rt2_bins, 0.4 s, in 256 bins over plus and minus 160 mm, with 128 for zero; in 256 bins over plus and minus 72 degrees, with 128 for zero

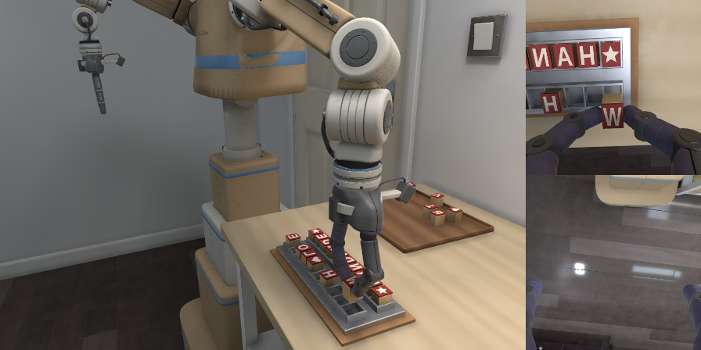R 388 -129 251, 0 0 -100, 0 100 0, 126, tips 0 -74 146, 0 74 147. L 122 724 75, 0 0 -100, 8 100 0, 14, tips 0 15 146, 0 -16 146. Base. Camera 411 1083 395, -38 -86 -33, -91 42 -5

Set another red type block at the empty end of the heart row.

0 128 128 128 128 128 128 0 128 128 128 128 128 128 127 128 112 128 128 128 255 128 128 128 128 128 128 128 128 128
